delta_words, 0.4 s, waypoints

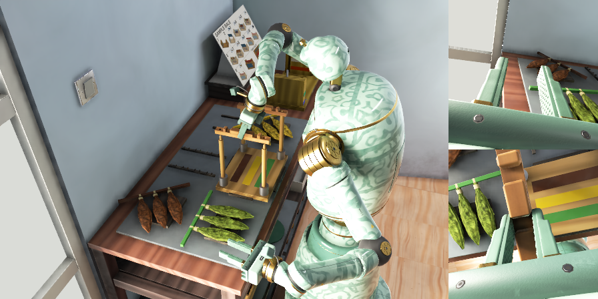R 24 869 1234, -32 94 13, 38 0 92, 22. L -35 949 791, -86 0 51, 51 0 86, 36. Base. Camera 1156, -3 60 80, 100 5 0

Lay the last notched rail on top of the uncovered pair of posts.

R down 2 near 3 tipaway 0 close 22 L right 0 B500500500
